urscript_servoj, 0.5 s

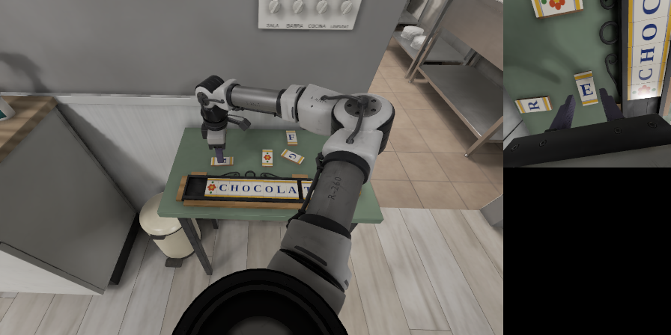R joints 30 99 -101 95 -82 78 -34, 756 150 47, 0 0 -100, -99 -12 0, 46. Torso joints 607. Camera 247 6 594, 64 5 -77, 8 -100 0
servoj([0.5294, 1.7311, -1.7634, 1.6648, -1.4294, 1.3650, -0.5854])
rq_move(149)
set_torso([0.607])

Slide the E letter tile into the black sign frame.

servoj([0.5184, 1.6941, -1.8012, 1.6543, -1.4672, 1.3312, -0.5902])
